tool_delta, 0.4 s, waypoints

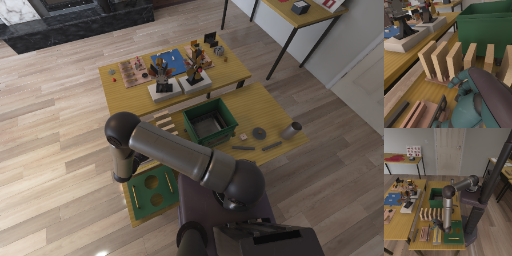R -278 862 345, -34 72 61, 87 0 49, 46, tips 16 5 124, 15 88 125, 7 43 74, -10 40 65, -22 40 59. Base. Camera 981, 0 88 47, 100 0 0

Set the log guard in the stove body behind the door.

R467482563493505507499t500500500i500500500m500500500r500500500l500500500 B500500500
